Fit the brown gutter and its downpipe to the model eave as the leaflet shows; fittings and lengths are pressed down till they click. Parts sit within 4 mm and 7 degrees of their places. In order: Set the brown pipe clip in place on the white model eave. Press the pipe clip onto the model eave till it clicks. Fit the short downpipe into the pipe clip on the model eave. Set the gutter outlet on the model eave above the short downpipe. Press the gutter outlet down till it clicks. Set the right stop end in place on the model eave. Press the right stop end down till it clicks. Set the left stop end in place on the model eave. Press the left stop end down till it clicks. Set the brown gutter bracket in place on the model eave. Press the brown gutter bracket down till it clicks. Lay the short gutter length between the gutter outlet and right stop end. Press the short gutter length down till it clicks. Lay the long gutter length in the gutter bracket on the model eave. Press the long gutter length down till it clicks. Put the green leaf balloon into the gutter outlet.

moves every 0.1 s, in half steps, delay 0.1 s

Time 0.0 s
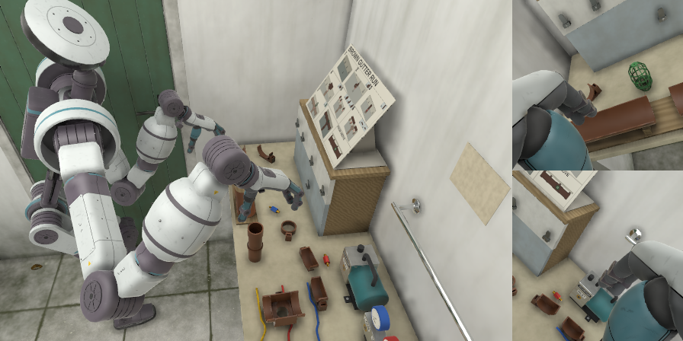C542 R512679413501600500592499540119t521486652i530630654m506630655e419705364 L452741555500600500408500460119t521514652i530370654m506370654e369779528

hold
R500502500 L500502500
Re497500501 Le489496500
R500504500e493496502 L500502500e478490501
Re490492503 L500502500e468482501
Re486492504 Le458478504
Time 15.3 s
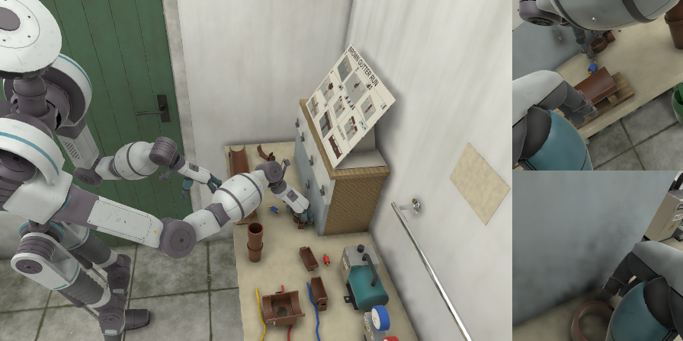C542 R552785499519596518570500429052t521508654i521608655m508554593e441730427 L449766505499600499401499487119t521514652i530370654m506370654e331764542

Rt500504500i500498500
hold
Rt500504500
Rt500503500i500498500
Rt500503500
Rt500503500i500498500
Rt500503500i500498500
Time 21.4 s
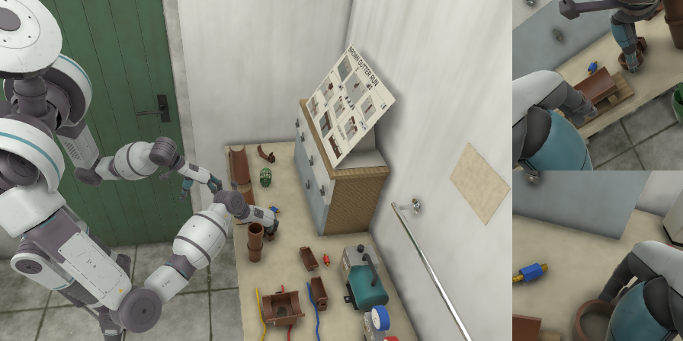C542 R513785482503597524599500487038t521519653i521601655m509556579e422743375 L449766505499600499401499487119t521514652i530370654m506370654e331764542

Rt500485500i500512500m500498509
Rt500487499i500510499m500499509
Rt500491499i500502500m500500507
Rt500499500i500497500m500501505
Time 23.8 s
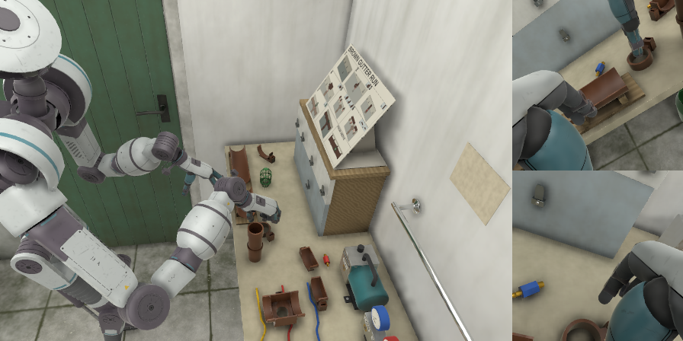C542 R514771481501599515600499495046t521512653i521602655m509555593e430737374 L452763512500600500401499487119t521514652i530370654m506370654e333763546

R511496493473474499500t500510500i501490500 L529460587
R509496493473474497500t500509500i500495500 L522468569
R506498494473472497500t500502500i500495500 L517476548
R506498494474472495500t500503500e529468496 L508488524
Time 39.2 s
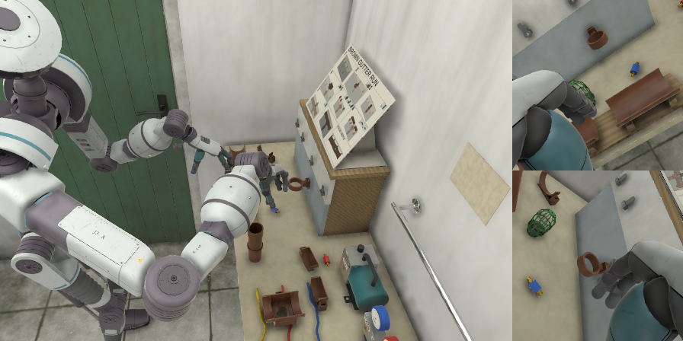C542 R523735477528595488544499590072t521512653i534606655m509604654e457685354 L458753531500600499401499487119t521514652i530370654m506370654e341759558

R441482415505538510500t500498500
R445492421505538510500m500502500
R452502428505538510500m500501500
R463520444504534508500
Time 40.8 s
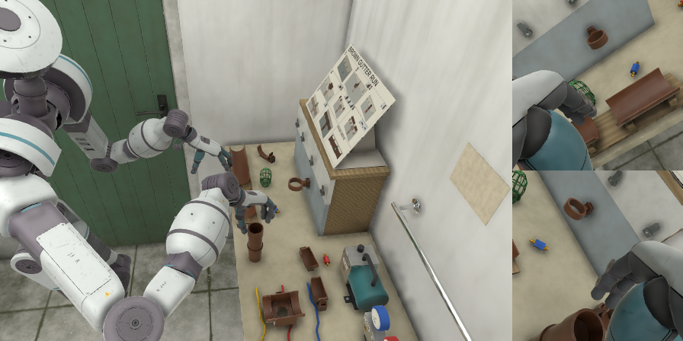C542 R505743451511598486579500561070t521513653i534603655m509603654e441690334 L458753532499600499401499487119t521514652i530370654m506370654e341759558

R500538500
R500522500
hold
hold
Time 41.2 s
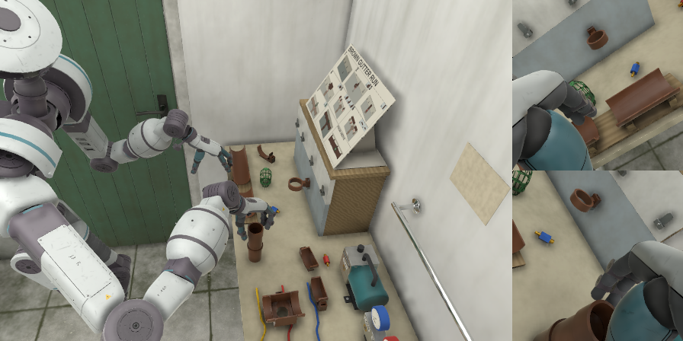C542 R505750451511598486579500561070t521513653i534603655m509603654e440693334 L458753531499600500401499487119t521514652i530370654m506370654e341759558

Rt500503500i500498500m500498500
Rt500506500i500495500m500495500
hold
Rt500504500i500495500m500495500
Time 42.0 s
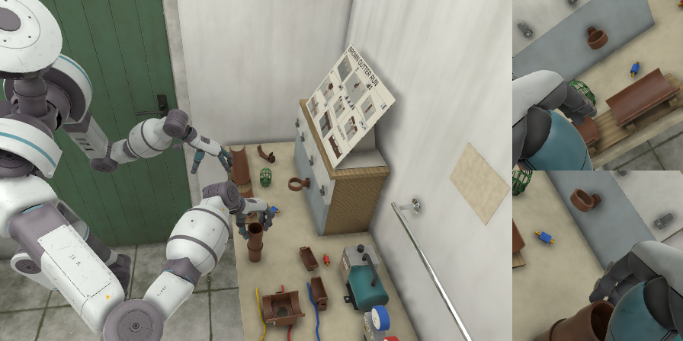C542 R505750451511598486579500561053t522521653i534594655m509594654e440693334 L458753531499600499401499487119t521514652i530370654m506370654e341759558

Rt500499500i500495500m500501500
Rt500503500i500498500m500499500
Rt500510499i500496499m500496499
Rt501518497i499494498m500492498
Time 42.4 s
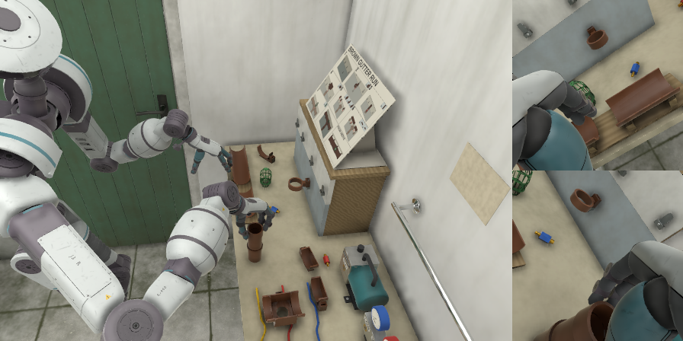C542 R505750451511598486579500561050t521521653i534591655m509592655e440693334 L458753531499600499401499487119t521514652i530370654m506370654e341759558

R500498500t502518497i499492498m500492498
R500488500t502518497i499490499m500490498
R500474500
R500462500
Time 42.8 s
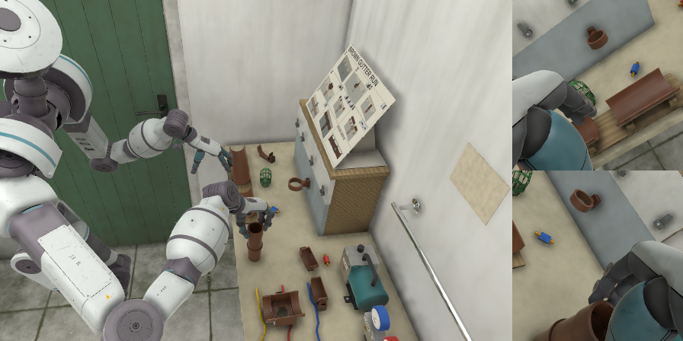C542 R505748451511598486579500561048t522523653i534591655m509592655e440692334 L458753531499600499401499487119t521514652i530370654m506370654e341759558

R500458500t501518497i499491498e509478499
R500464500e509478499
R500472500
R500486500
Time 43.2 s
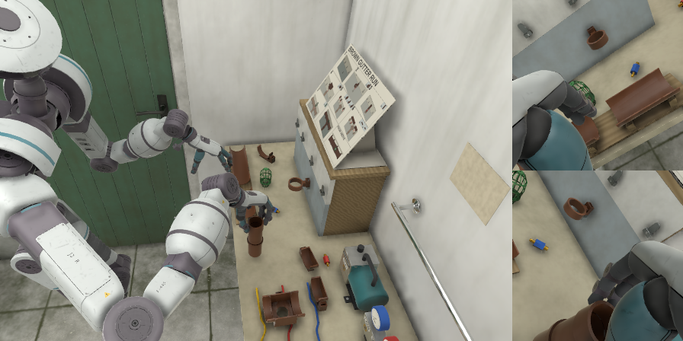C542 R505741451511598486579500561048t522522653i534590655m509591655e441689333 L458753531500600500401499487119t521514652i530370654m506370654e341759558

hold
hold
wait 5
R504482508499496497500
R508464520499492497500
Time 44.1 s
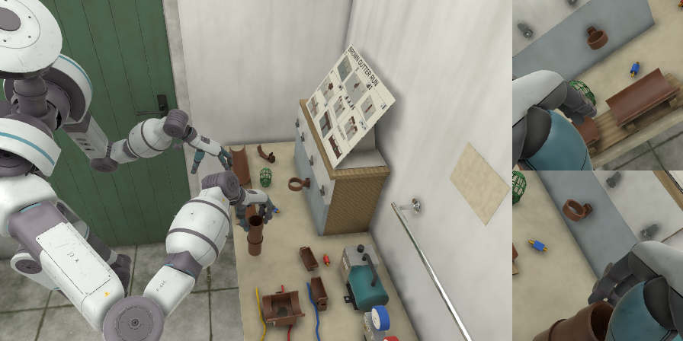C542 R505740451511598486579500561048t522522653i534590655m509591655e442688333 L458753531499600499401499487119t521514652i530370654m506370654e341759558

R517450548498486495500
R524452575498482495500
R532460596498480495500e556490575
R536466602498480493500e558490582
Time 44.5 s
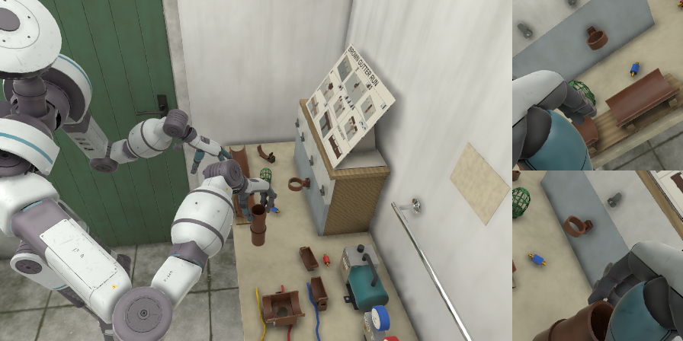C542 R508732460515598486574498567048t522522653i534590655m509591655e448686340 L458753531499600500401499487119t521514652i530370654m506370654e341759558

R537472605498482493500e554492587
R535478604498482493500e549494588
R537472605500482494500e545490588
R537476605500480494500e541490589
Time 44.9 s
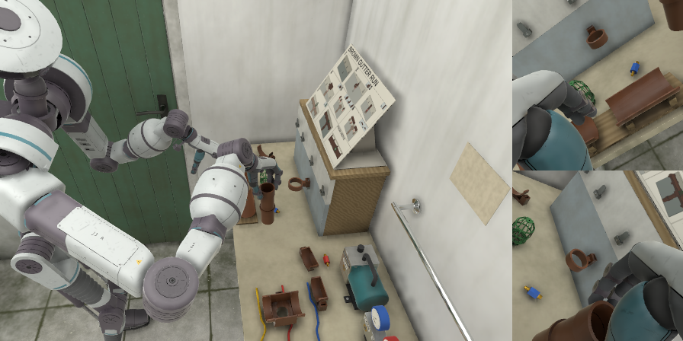C542 R517725483521597487563497578048t522522653i534590655m509591655e461683362 L458753531500600500401499487119t521514652i530370654m506370654e341759558

R536476606501480492500e536490589
R537476605501480492500e532486590
R540476601501480492500e530484589
R546482597501480492500e524484587
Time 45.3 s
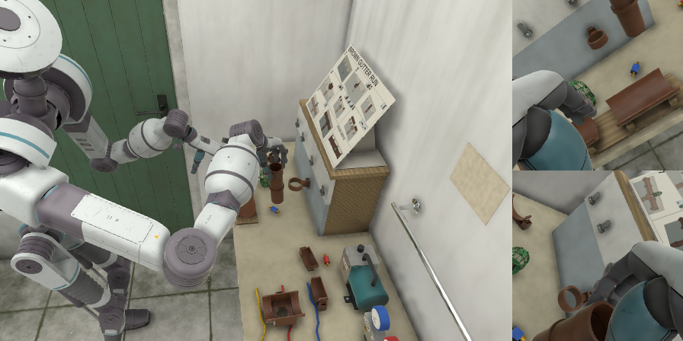C542 R524721502526596489553495585048t522522653i534590655m509591655e466681376 L458753531499600500401499487119t521514652i530370654m506370654e341759558

R555486585501482492500e521486579
R561492568503482492500e514488569
R557500542502486494500
R546502521502490494500
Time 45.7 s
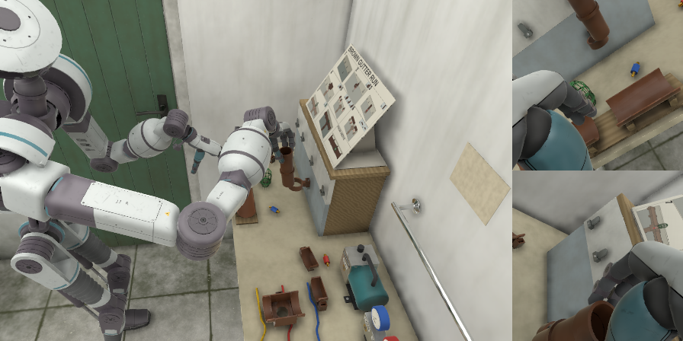C542 R534718519531595493541493591048t522522653i534590655m509591655e471678392 L458754532499600500401499487119t521514652i530370654m506370654e341759558

R526502505
R509502499
hold
hold
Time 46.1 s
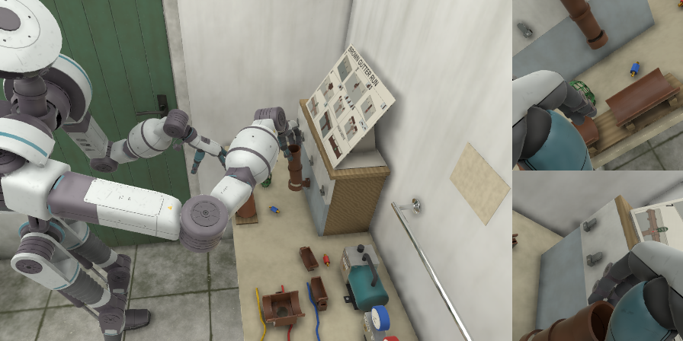C542 R541718522534594495537492593048t522522653i534590655m509591655e471678396 L458754531499600500401499487119t521514652i530370654m506370654e341759558

R500506500502504501500
R500510500503506499500
R500514500501506498500
R500510500
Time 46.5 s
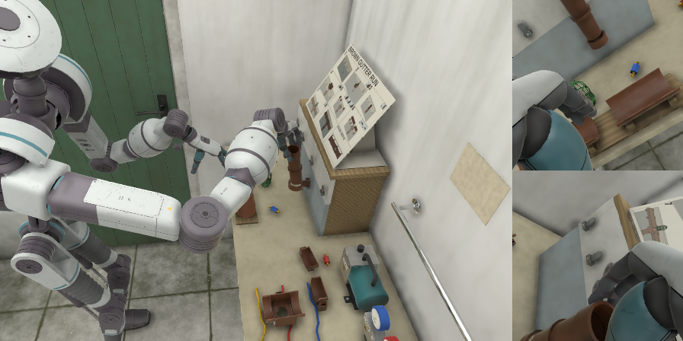C542 R540719522534594495539491592048t522522653i534590655m509591655e471679396 L458753532499600499401499487119t521514652i530370654m506370654e341759558

R500508500
R500506500
R496506499
R492504499
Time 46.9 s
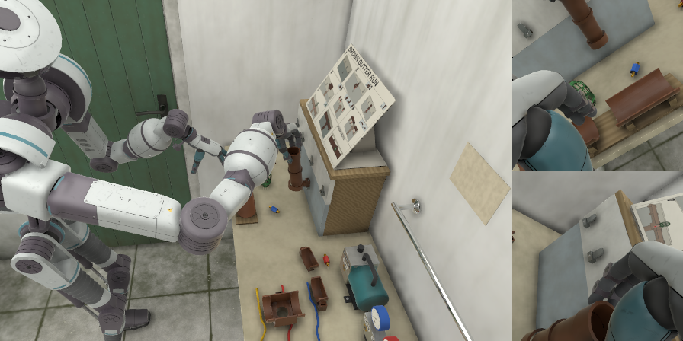C542 R541721522534594494540491591048t522522653i534590655m509591655e471680396 L458753532499600499401499487119t521514652i530370654m506370654e341759558

R492504499
R496504499
R501508498
R504510499499500502500
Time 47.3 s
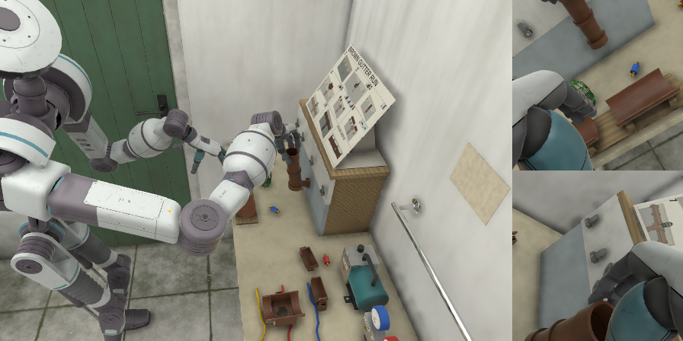C542 R539722522534594494540491591048t522522653i534590655m509591655e470681395 L458753531499600499401499487119t521514652i530370654m506370654e341759558

R518510502499500510500
R530506504498500518500
R526502505
R509500503500500506500
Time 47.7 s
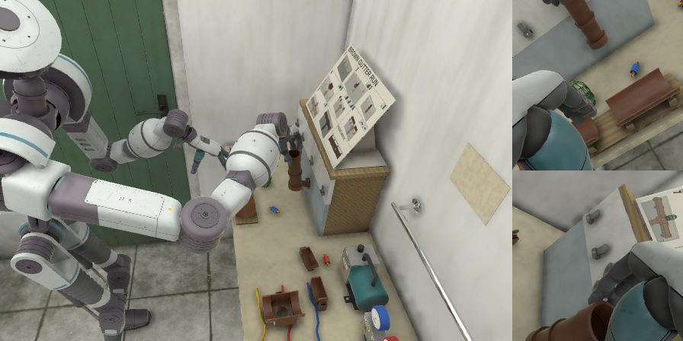C542 R543724522527596494541495591048t522522653i534590655m509591655e471680400 L458753531499600500401499487119t521514652i530370654m506370654e341759558

Rt502518497
hold
hold
hold
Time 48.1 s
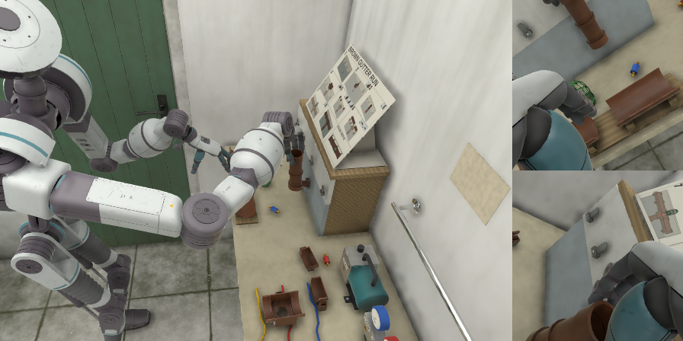C542 R543724523526596494541495591048t522522653i534590655m509591655e471680400 L458753531499600500401499487119t521514652i530370654m506370654e341759558

R512506502497500508500
R523512502497502514500
R520524503499502515500e503494529
R512538502499502508500
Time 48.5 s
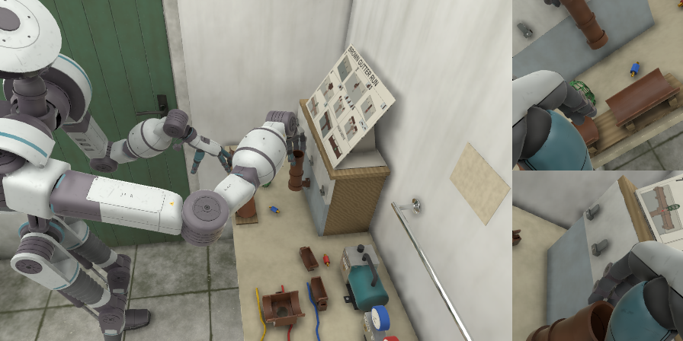C542 R545725523521597493541498591048t522522653i534590655m509591655e471679403 L458753531499600500401499487119t521514652i530370654m506370654e341759558

R504546499
R500550500
R498542499
R500530500
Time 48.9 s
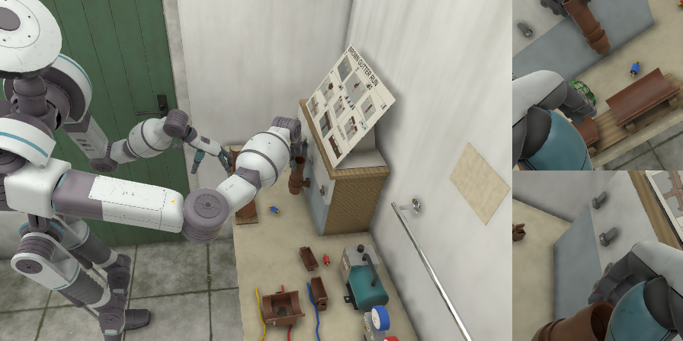C542 R547734523517598492542500591048t522522653i534590655m509591655e471682406 L458754531499600500401499487119t521514652i530370654m506370654e341759558

R500512500
hold
hold
hold
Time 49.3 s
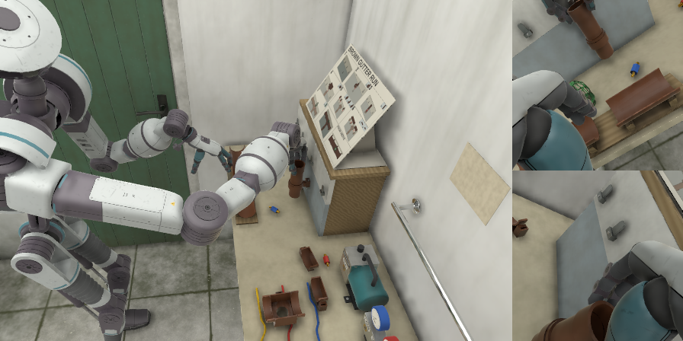C542 R547738523518598492542500591048t522522653i534590655m509591655e470684406 L458753531499600499401499487119t521514652i530370654m506370654e341759558

R500502500t501509499i499496500m500495499
Rt500500501i500499500m500499500
Rt500499500i500501500m500501500
hold
Rt500500499i500501500m500501500
Rt500499500i500501500m500501500
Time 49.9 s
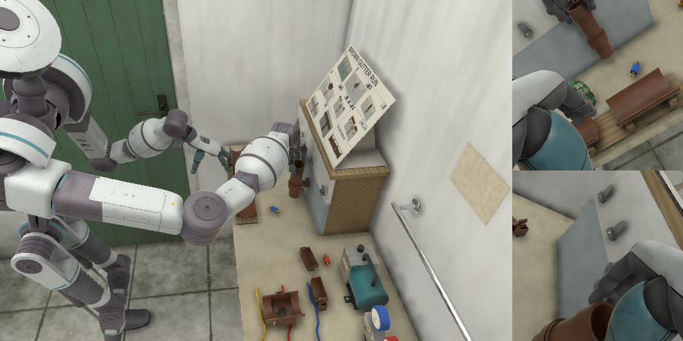C542 R547738523518598492542500591052t522520654i534592655m509593655e470684406 L458753531499600499401499487119t521514652i530370654m506370654e341759558

Rt500496500i500505500m500505500
Rt500493500i500509500m500508500
Rt499496500i500507500
Rt499499500m500503500
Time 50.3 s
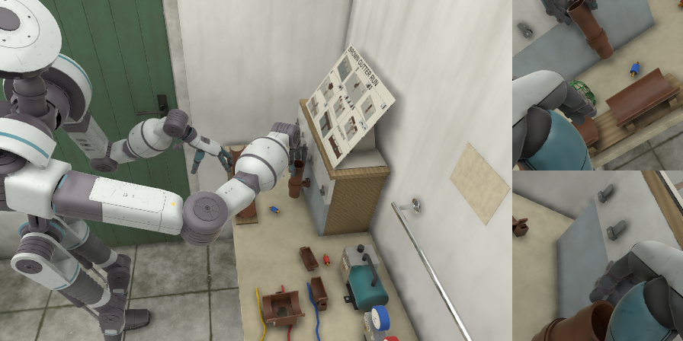C542 R547738523518598492542500591063t522515653i534599655m509599655e470684406 L458753531499600499401499487119t521514652i530370654m506370654e341759558

Ri499500500
hold
R500492500
R498478499
R494458500
R484446498
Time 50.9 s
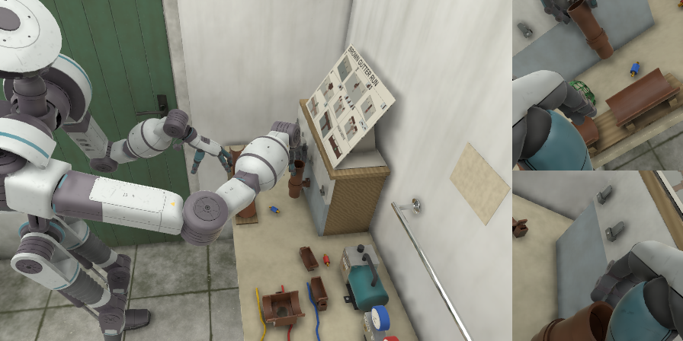C542 R547737523518598492542500591065t521515653i533600655m509601655e470683406 L458753531499600499401499487119t521514652i530370654m506370654e341759558

R470446496e508474477
R453454494e505480468
R451466493e503486469
R462476495
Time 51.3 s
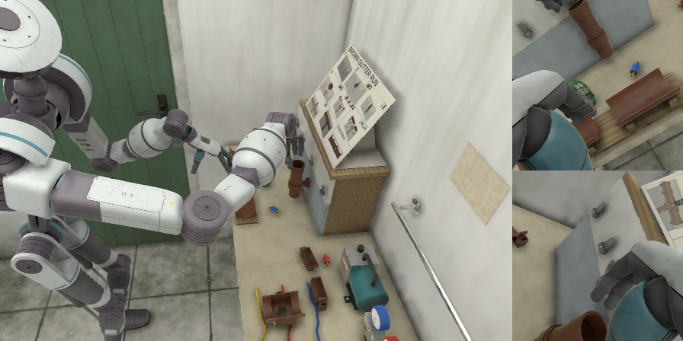C542 R541726522518598492542500591065t521515653i533600655m509601655e471679401 L458754532499600499401499487119t521514652i530370654m506370654e341759558

R478486496
hold
hold
hold
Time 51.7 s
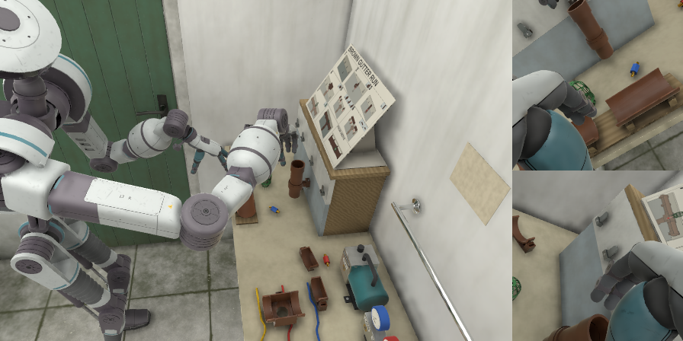C542 R535723521518598492542499591065t521515653i533600655m509601655e471678398 L458753531499600499401499487119t521514652i530370654m506370654e341759558

hold
R482498491499496502500t500502500i500498500m500497500
R463496478501494503500t500505500i500495500m500494500
R454502445501490503500t500509500i500492500m500491500
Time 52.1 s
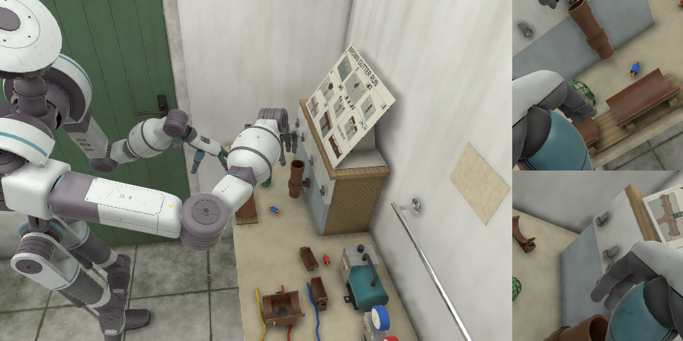C542 R535723521518598492541500591064t521516653i533600655m509600655e471678397 L458753532499600499401499487119t521514652i530370654m506370654e341759558

R459510413502486505500t500511500i500490500m500490500
R475518391502486505500t500511500i500489500m500489500e477512392
R490524384502486505500t500510500i500489500m500489500e472508394
R501526384500486506500t500510500i500489500
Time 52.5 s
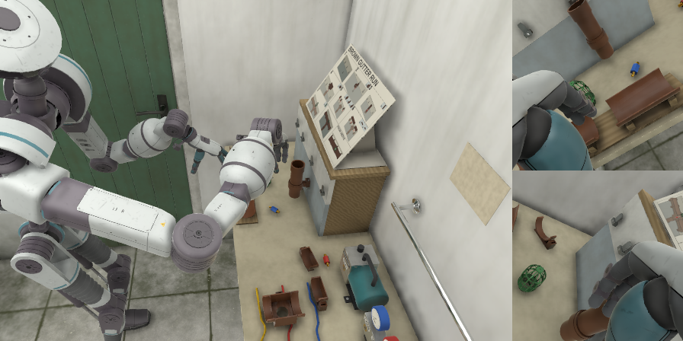C542 R526724507516598495534499594040t521527653i533588655m509588655e468681381 L458753532500600499401499487119t521514652i530370654m506370654e341759558

R506526383500486506500t500509500i500494500m500494500
R506528383502486507500t500503500i500496500m500495500
R506530381502488507500m500498499
R506526383501488504500t500504499i500496499m500496499e461500420
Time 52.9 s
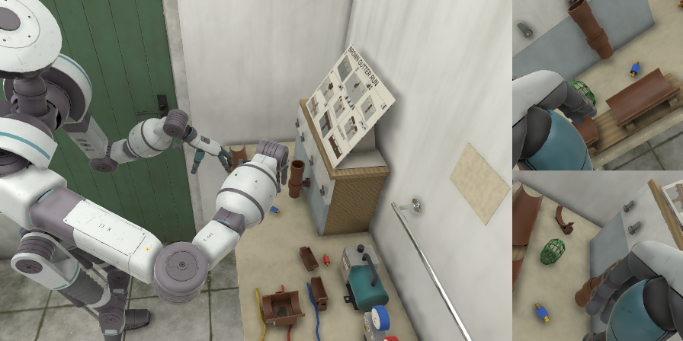C542 R527730484514599497524500597020t522538653i533578655m509578655e461683361 L458754532499600499401499487119t521514652i530370654m506370654e341759558

R506526383501488504500t500502500i500499500m500499500e461496425
R503526384501486504500
R505528385500486506500i500501500m500501500
R505528385498486506500
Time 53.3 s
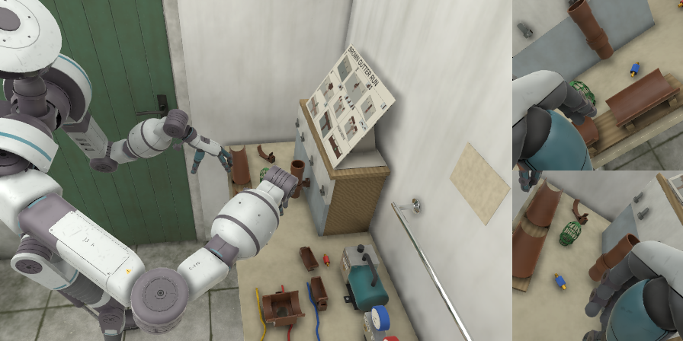C542 R527735460512599499516499599017t522539653i533576655m509576655e453684346 L458753531500600499401499487119t521514652i530370654m506370654e341759558

R507526384498488506500
R505528385500488506500e462496451
R506526383501488504500
R503528384499488504500
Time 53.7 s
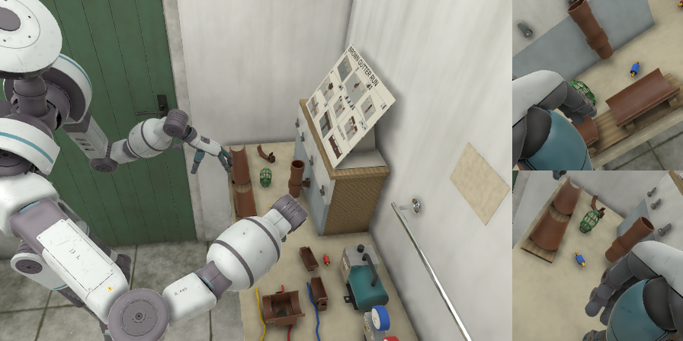C542 R528740437508600500507500600017t522539654i533576655m509577654e444684335 L458753531500600499401499487119t521514652i530370654m506370654e341759558

R505528385498488506500
R504526387498486506500e476496472
R507526386499486504500e478494473
R505530385499486504500e480496478
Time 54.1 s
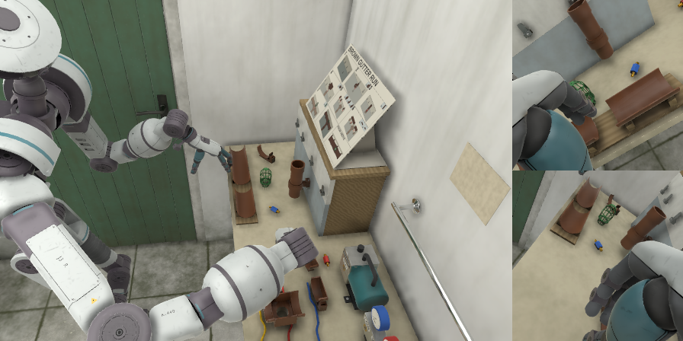C542 R529746414505600500498500600017t522539654i533576655m509577654e438684327 L458753531500600499401499487119t521514652i530370654m506370654e341759558

R504534387498488506500e484500486
R505540398498488506500e491504495
R504546412498488506500e499508502
R502550441499490504500
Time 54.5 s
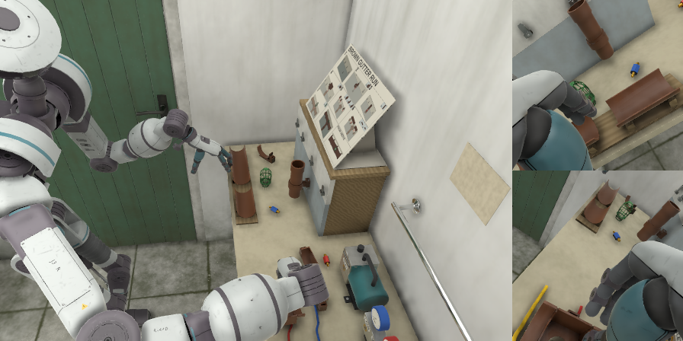C542 R530752392503600501488500599017t522539654i533576655m509577654e434684324 L458753531500600499401500487119t521514652i530370654m506370654e341759558

R503540469499492502500
R501524492497496501500
hold
hold
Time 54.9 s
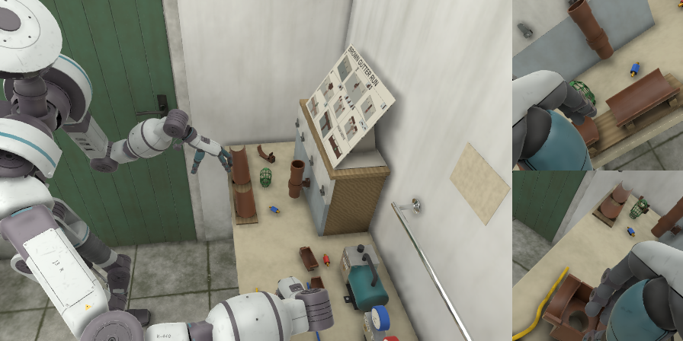C542 R530760383501600501483499598017t522539654i533576655m509577654e435687325 L458753531499600500401499487119t521514652i530370654m506370654e341759558

hold
hold
R501520498
R500538500
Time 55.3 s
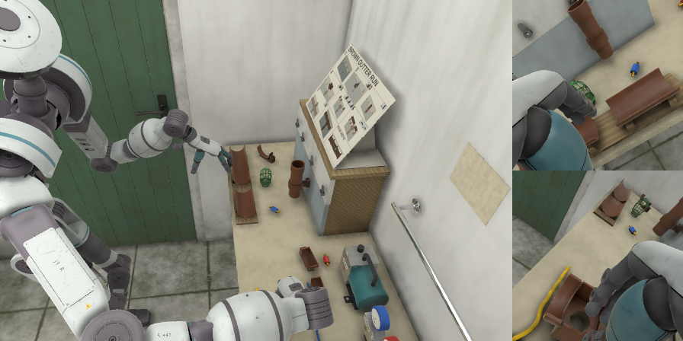C542 R530760383501600500483500599017t522539654i533576655m509577654e435687326 L458753531499600500401499487119t521514652i530370654m506370654e341759558

R500552500
R502546501
R500544500
R497538501
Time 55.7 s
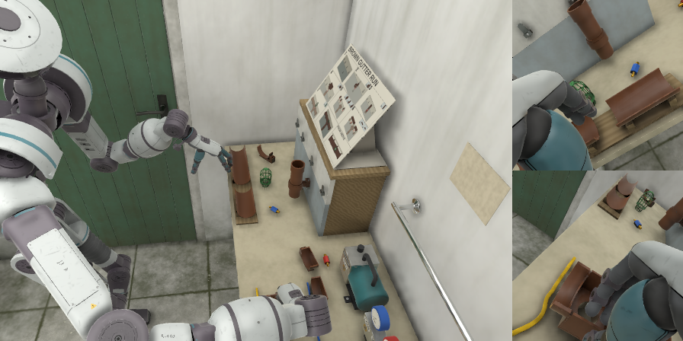C542 R530770383500600500483500599017t522539654i533576655m509577654e435690328 L458753531499600500401499487119t521514652i530370654m506370654e341759558

R500522500
hold
hold
Rt500503500i500498500m500498500
Rt500506500i500495500m500495500
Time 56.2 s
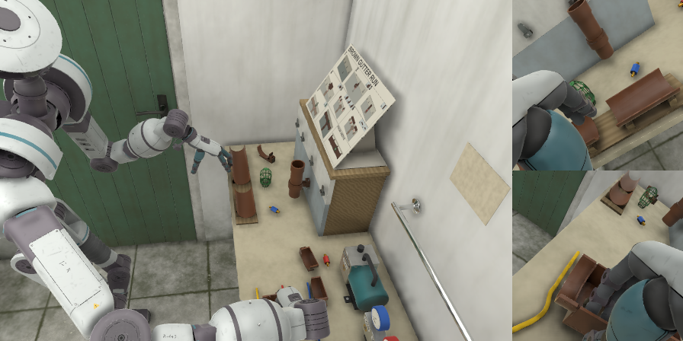C542 R530774383501600500483500599017t522539654i533576655m509577654e436693329 L458753531500600500401499487119t521514652i530370654m506370654e341759558

Rt500506500i500495500m500495500
Rt500506500i500495500m500495500
Rt500505500i500495500m500495500
Rt500505500i500495500m500495500
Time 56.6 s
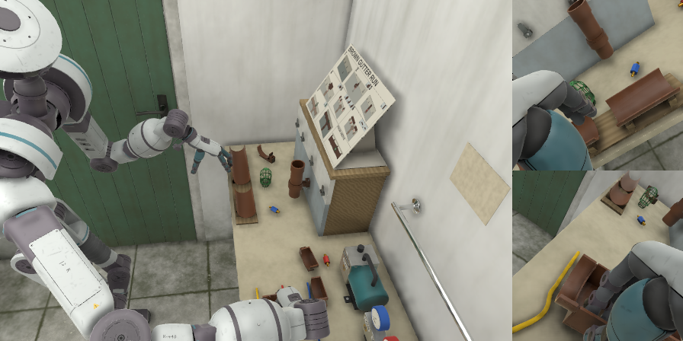C542 R530774383501600500483500599005t522545654i534571655m509571655e436693329 L458753531499600499401499487119t521514652i530370654m506370654e341759558

Rt500501500i500495500m500495500
R500490500t501511496i499495498m499496497
R500478500t502522492i498492496m499492495e499484491
R500462500t503530487i497489494m499489493
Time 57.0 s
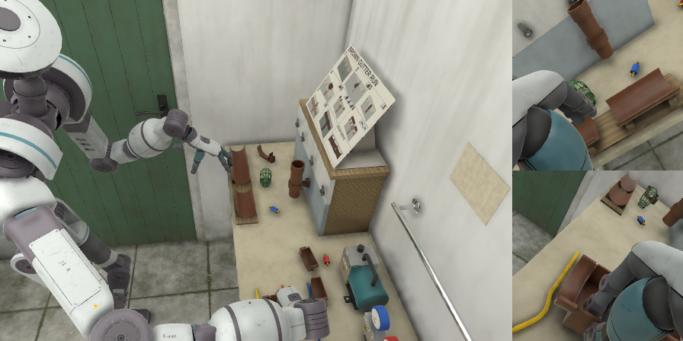C542 R530773383501600500483500599000t522547654i534567655m509567655e436693329 L458753532499600499401499487119t521514652i530370654m506370654e341759558

R501456498t503527488i497487494
R500462500t503526489i497485494m498486493
R500474500
R500486500
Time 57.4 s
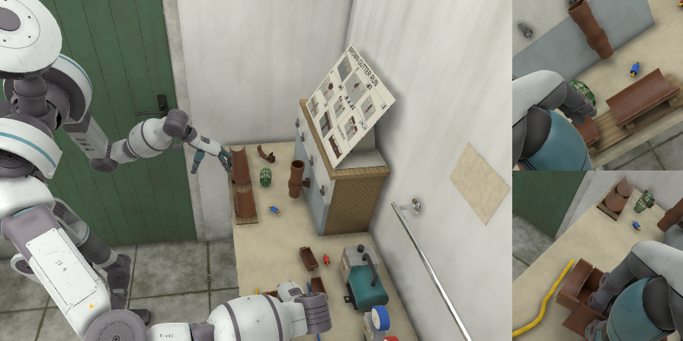C542 R530766383501600500483501599000t522550653i534568654m510568654e435689327 L458753531500600499401499487119t521514652i530370654m506370654e341759558

hold
hold
hold
R497492520502506501500
R495482543502514501500
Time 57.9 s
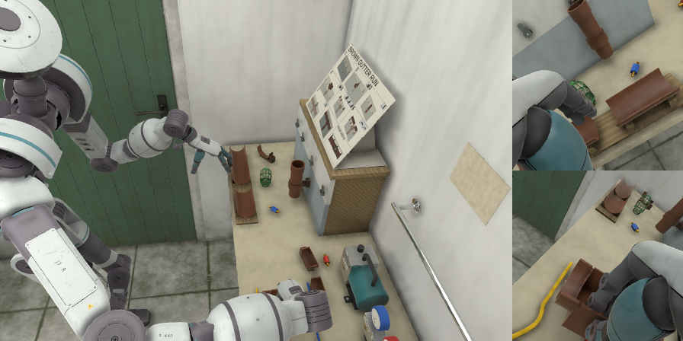C542 R530764383501600500483501599000t522550653i534568655m509568654e435688326 L458753531499600499401499487119t521514652i530370654m506370654e341759558

R492470569502522501500
R490464588503528499500e492488487
R486460603504530499500e495488490
R487456608504532499500e498490493
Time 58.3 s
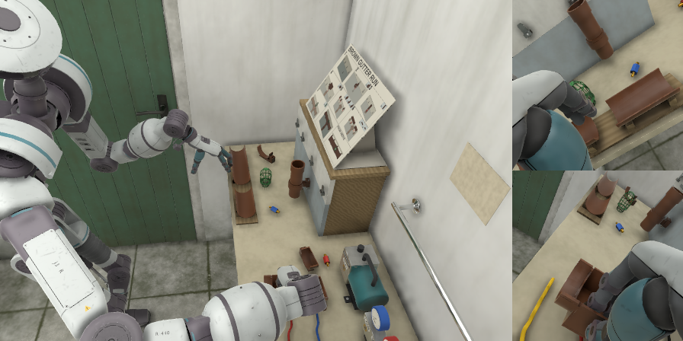C542 R529759395500600500496500600000t522550653i534568655m509568654e434687325 L458753531499600500401499487119t521514652i530370654m506370654e341759558

R488456610506532500500e503492499
R489456609507532498500
R487456608507532498500
R487456608505534498500
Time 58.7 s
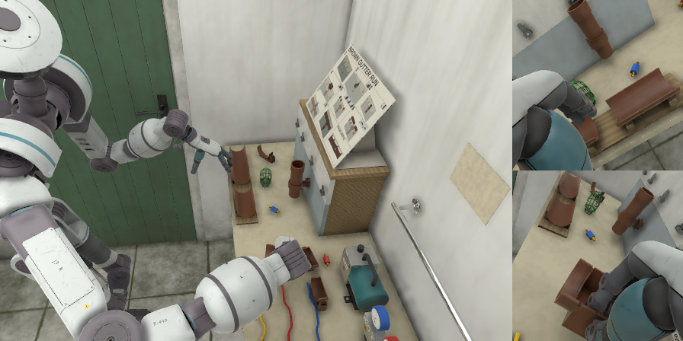C542 R526750417501600503518497598000t522550653i534568655m509568654e435685325 L458753531499600500401499487119t521514652i530370654m506370654e341759558

R486456610505534498500
R486456610505532498500e527490525
R486456610505532498500
R488454610505532498500
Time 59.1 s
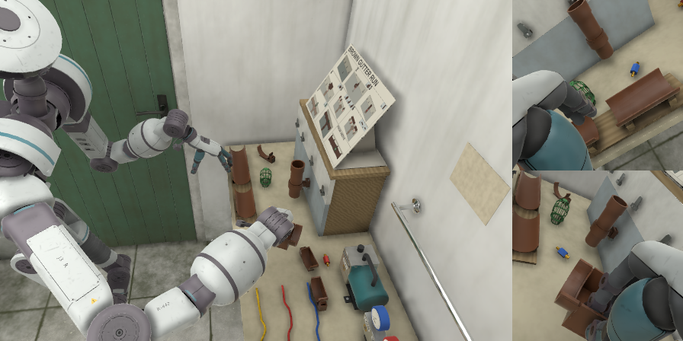C542 R524742439503600505541494591000t522550653i534568655m509568654e439684328 L458753531499600500401499487119t521514652i530370654m506370654e341759558

R486458610505532498500
R487456608503532497500
R487456608503534497500
R487456608503534497500e546512574
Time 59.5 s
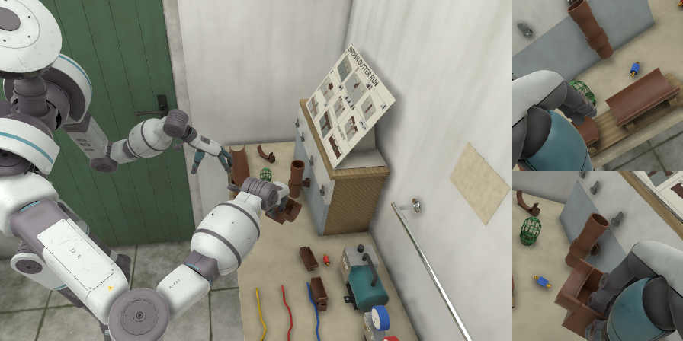C542 R521733461505600507559491580000t522550653i534568655m509568654e446685338 L458753531499600500401499487119t521514652i530370654m506370654e341759558

R486458610503532497500e549512583
R486456610503532497500e549510594
R486456610503534497500e548512604
R489454609501534496500e547508612
